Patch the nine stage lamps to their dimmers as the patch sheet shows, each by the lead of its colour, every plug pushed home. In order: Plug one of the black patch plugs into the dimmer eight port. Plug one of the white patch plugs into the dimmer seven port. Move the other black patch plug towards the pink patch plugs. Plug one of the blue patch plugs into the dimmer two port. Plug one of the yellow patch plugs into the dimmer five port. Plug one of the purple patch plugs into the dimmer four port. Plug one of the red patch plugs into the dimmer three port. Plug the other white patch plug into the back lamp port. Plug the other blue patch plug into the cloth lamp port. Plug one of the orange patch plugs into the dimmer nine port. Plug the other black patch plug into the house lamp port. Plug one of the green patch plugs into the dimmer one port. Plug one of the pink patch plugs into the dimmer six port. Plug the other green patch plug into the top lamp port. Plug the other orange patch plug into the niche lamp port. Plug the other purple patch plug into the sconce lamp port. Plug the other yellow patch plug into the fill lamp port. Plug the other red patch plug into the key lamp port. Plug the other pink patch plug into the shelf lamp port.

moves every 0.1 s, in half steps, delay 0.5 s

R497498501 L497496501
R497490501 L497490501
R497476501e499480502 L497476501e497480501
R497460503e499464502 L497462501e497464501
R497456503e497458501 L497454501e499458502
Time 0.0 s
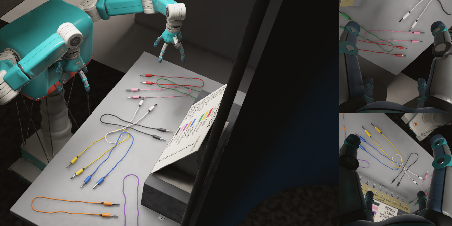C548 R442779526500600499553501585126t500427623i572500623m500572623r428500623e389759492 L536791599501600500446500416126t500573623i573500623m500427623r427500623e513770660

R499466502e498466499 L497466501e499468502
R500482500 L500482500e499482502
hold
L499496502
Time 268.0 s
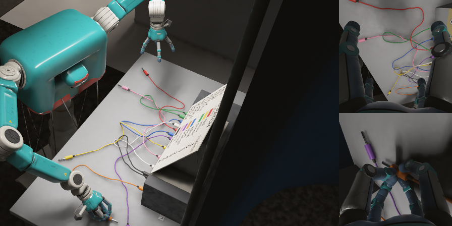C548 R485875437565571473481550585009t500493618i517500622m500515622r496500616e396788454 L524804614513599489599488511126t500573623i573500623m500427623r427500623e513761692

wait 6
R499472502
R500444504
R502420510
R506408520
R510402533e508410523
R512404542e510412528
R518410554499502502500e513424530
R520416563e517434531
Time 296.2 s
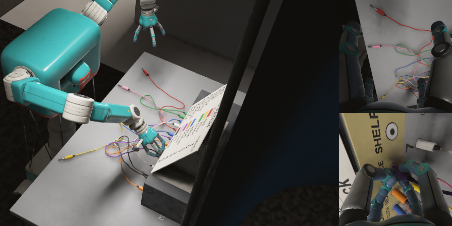C548 R534848500567568468488552585008t500493617i517500623m500515621r496500615e455767482 L514804639516598492593488535126t500573623i573500623m500427623r427500623e485762711

hold
hold
hold
hold
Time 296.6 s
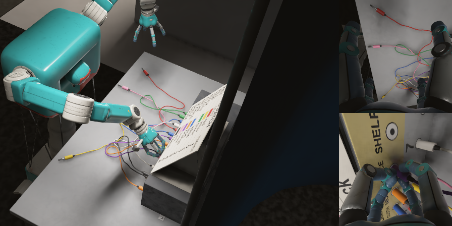C548 R534848500567568468488552585008t500493617i517500623m500515621r496500615e455767482 L514804639516598492593488535126t500573623i573500623m500427623r427500623e485762711

hold
hold
hold
hold
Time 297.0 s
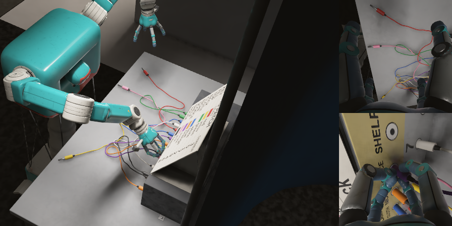C548 R534848500567568468488552585008t500493617i517500623m500515621r496500615e455767482 L514804639516598492593488535126t500573623i573500623m500427623r427500623e485762711

hold
hold
hold
hold
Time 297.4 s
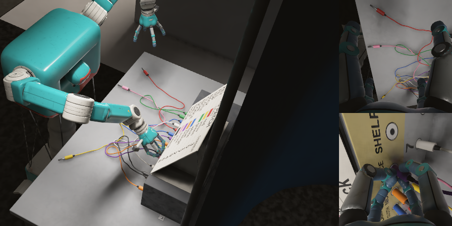C548 R534848500567568468488552585008t500493617i517500623m500515621r496500615e455767482 L514804639516598492593488535126t500573623i573500623m500427623r427500623e485762711

hold
hold
hold
hold
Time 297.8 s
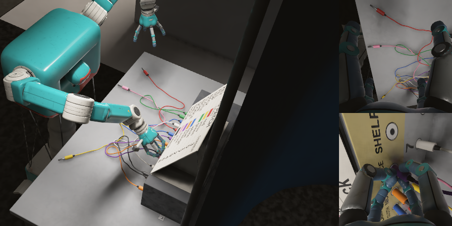C548 R534848500567568468488552585008t500493617i517500623m500515621r496500615e455767482 L514804639516598492593488535126t500573623i573500623m500427623r427500623e485762711

hold
hold
hold
hold
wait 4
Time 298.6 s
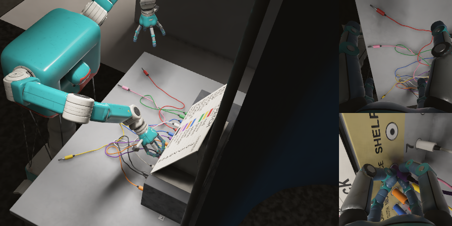C548 R534848500567568468488552585008t500493617i517500623m500515621r496500615e455767482 L514804639516598492593488535126t500573623i573500623m500427623r427500623e485762711

hold
hold
hold
hold
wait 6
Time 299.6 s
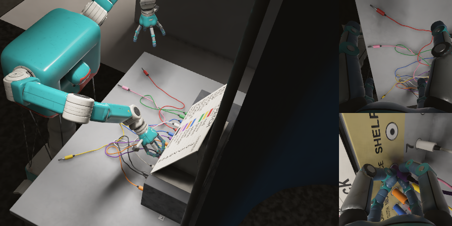C548 R534848500567568468488552585008t500493617i517500623m500515621r496500615e455767482 L514804639516598492593488535126t500573623i573500623m500427623r427500623e485762711

hold
hold
hold
hold
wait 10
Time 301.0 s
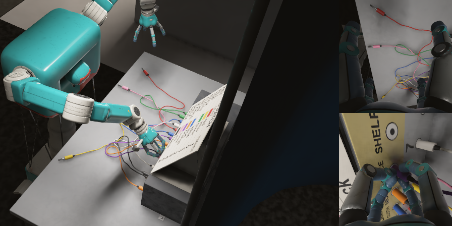C548 R534848500567568468488552585008t500493617i517500623m500515621r496500615e455767482 L514804639516598492593488535126t500573623i573500623m500427623r427500623e485762711

hold
hold
hold
hold
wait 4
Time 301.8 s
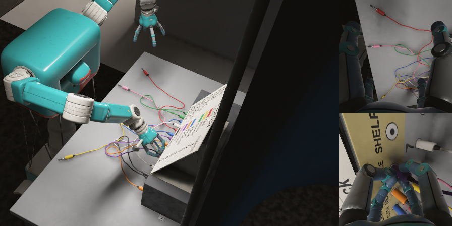C548 R534848500567568468488552585008t500493617i517500623m500515621r496500615e455767482 L514804639516598492593488535126t500573623i573500623m500427623r427500623e485762711

hold
hold
hold
hold
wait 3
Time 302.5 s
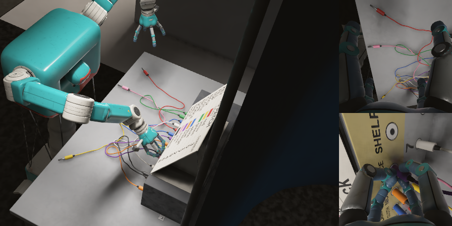C548 R534848500567568468488552585008t500493617i517500623m500515621r496500615e455767482 L514804639516598492593488535126t500573623i573500623m500427623r427500623e485762711

hold
hold
hold
hold
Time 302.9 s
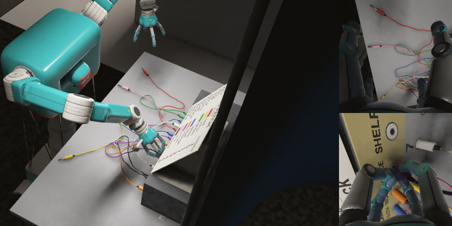C548 R534848500567568468488552585008t500493617i517500623m500515621r496500615e455767482 L514804639516598492593488535126t500573623i573500623m500427623r427500623e485762711

hold
hold
hold
hold
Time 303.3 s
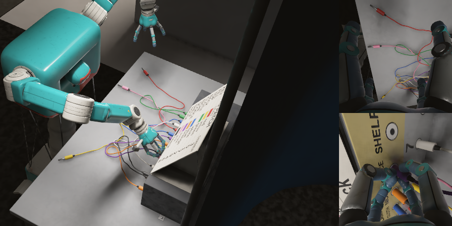C548 R534848500567568468488552585008t500493617i517500623m500515621r496500615e455767482 L514804639516598492593488535126t500573623i573500623m500427623r427500623e485762711

hold
hold
hold
hold
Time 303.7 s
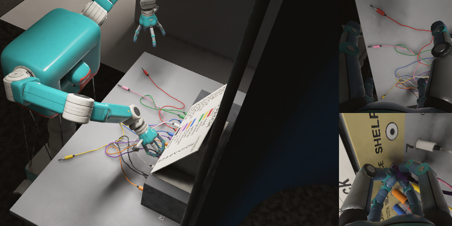C548 R534848500567568468488552585008t500493617i517500623m500515621r496500615e455767482 L514804639516598492593488535126t500573623i573500623m500427623r427500623e485762711

hold
hold
hold
R508496492
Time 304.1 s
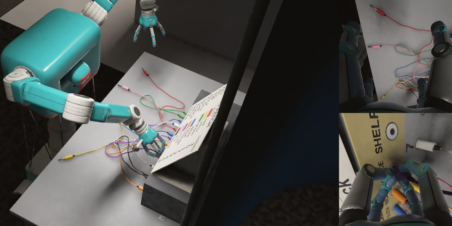C548 R534848500567568468488552585008t500493617i517500623m500515621r496500615e455767482 L514804639516598492593488535126t500573623i573500623m500427623r427500623e485762711

R497494497t500504497i475500484m500478487r507500496
R494490499t500492502i492500494m500494496r493500503
R487484501t500482505i507500500m500508501r480500507
R472470510t500482505i510500500m500511501r478500507
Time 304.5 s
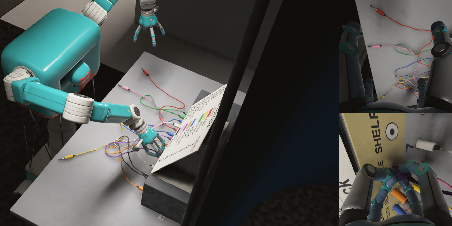C548 R534848500567568468488552585008t500493617i517500623m500515621r496500615e455767482 L514804639516598492593488535126t500573623i573500623m500427623r427500623e485762711

R457458518502502501500i512500501m500510501
R445460522507508503500i507500501
R438470521514518508500i502500501m500502501
R436480518523530512500
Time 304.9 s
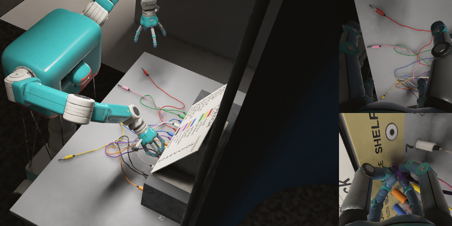C548 R534847500567567468489553584020t500486619i517500622m500519622r490500618e454766481 L515805638515599492593488535126t500573623i573500623m500427623r427500623e485762711

R439486515529540515500e485478495
R440492513530544517500e489482500
R442494512528548516500
R443496510523550517500
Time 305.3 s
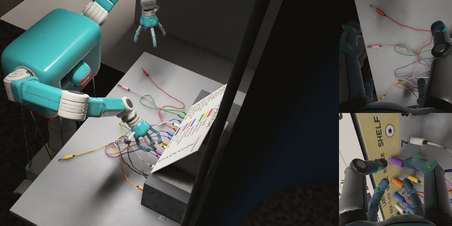C548 R521840505562571467495546589041t500473623i527500623m500528623r474500623e450759479 L515804638515599492593488535126t500573623i573500623m500427623r427500623e485762711

R444500508521550518500
R445500507517550516500
R445502507515552515500
R445504507511554516500
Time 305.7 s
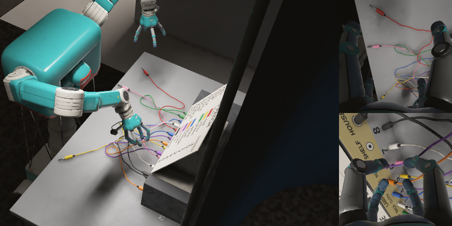C548 R509839507544583466519528594040t500473623i527500623m500527623r474500623e447755478 L515804638515599492593488535126t500573623i573500623m500427623r427500623e485762711

R445504507508554517500e507500509
R447506507504554517500e507498509
R447508506500554515500e508504508
R446510503497554516500e508508506
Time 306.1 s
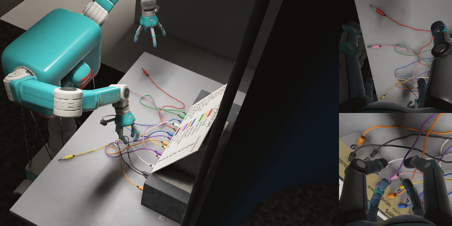C548 R497840509521592465551520584040t500473623i527500623m500527623r474500623e447756478 L515804638515599492593488535126t500573623i573500623m500427623r427500623e485762711

R446510503495554515500e510508507
R448512504491554516500
R448516504488552517500
R449518502485552515500
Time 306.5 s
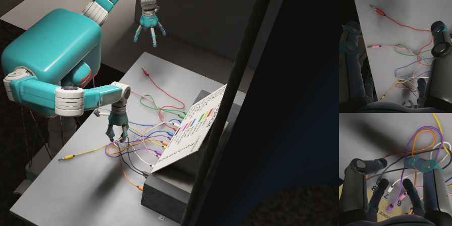C548 R485842511496594465578525558040t500473623i527500623m500527623r474500623e448756479 L515805639515599492593488535126t500573623i573500623m500427623r427500623e485762711

R449518502480550515500
R449522502478550516500
R450526500476548516500e518522514
R453528497474544515500e519524517
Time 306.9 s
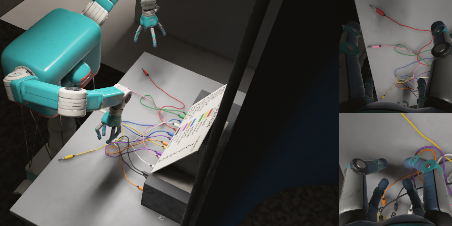C548 R473845511471590467590537521040t500473623i527500623m500527623r474500623e451758481 L515804638515599492593488535126t500573623i573500623m500427623r427500623e485761711

R456532496474540515500e519530512
R462536497483526510500e515532506
R471534496491512505500
R482520497
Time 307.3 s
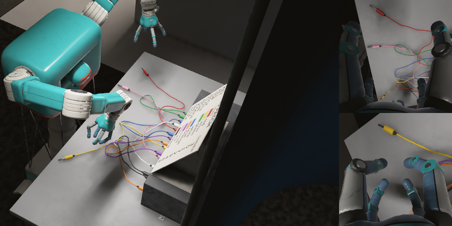C548 R460851511446578468584548476040t500473623i527500623m500527623r474500623e455763483 L515804638515599492593488535126t500573623i573500623m500427623r427500623e485761711

hold
hold
hold
R464508487
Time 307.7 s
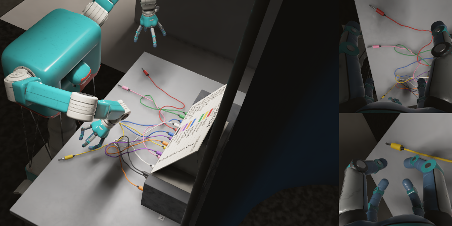C548 R453858511436571469575550457040t500473623i527500623m500527623r474500623e458769485 L515804638515599492593488535126t500573623i573500623m500427623r427500623e485762711

R431522472500498500500
R427542468500496500500
R439554474
R461552485
R479542493
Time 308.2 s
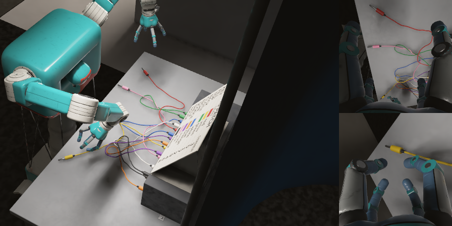C548 R452859510436571469576550457040t500473623i527500623m500527623r474500623e457770483 L515804638515599492593488535126t500573623i573500623m500427623r427500623e485762711

R493522497
R498506499
hold
Ri502500500
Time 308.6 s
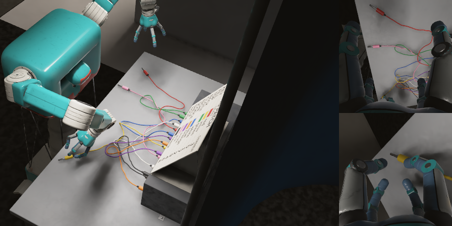C548 R437869505436570468576550459040t500473623i527500623m500527623r474500623e456776479 L515804638515599492593488535126t500573623i573500623m500427623r427500623e485762711

Rm500502500
Rt500503500i498500500m500498500r503500500
R499498502500498500500t500511501i490500501m500490501r511500501
R501498503500496500500t500511500m500490501r511500500
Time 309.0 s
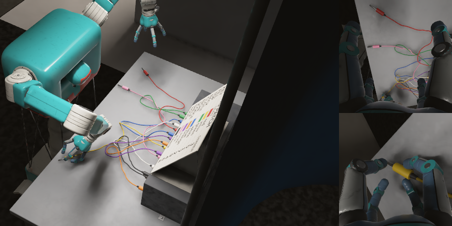C548 R436873504436570468576550459038t500473623i525500623m500525623r474500623e456779479 L515804639515599492593488535126t500573623i573500623m500427623r427500623e485762711

R501498503500496500500t500512500i489500500m500489500r512500500
Rt500503498i495500497m500494497r506500497
R499498502t500506495i487500492m500487492r511500493
Rt500510492i478500486m500478486r517500488
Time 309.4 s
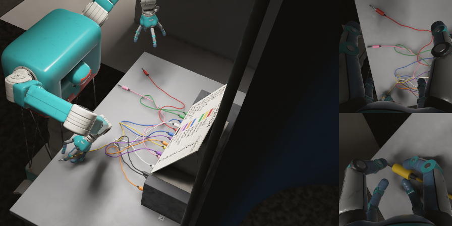C548 R436874504437571468576550459036t500475623i524500622m500524623r475500623e456779479 L515804639515599492593488535126t500573623i573500623m500427623r427500623e485762711

Rt500511493i476500485m500477485r517500489
Ri477500486r511500493
Rt500505497r508500495
Rr508500495
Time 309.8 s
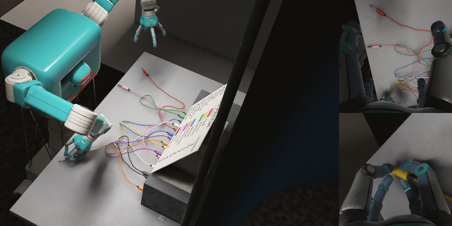C548 R436874504437571467577550460018t500486622i518500624m500517624r487500622e457779480 L515804638515599492593488535126t500573623i573500623m500427623r427500623e485762711

hold
hold
hold
Rm500479487
